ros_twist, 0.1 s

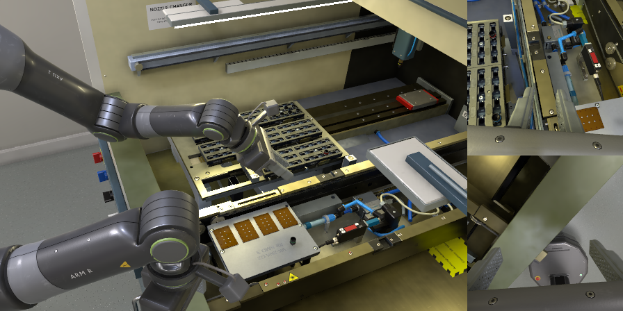R 597 65 1034, 0 0 -100, 0 -100 0, 110. L 634 485 997, 61 35 -71, 50 -87 0, 27. Camera 780 -203 1618, -28 71 -64, 93 38 1

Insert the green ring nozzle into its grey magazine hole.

right_twist: {linear: {x: 0.000, y: 0.000, z: 0.000}, angular: {x: 0.00, y: 0.00, z: 0.00}}
right_gripper: {position: 0.110}
left_twist: {linear: {x: 0.122, y: -0.197, z: -0.002}, angular: {x: 0.00, y: 0.00, z: 0.00}}
left_gripper: {position: 0.027}
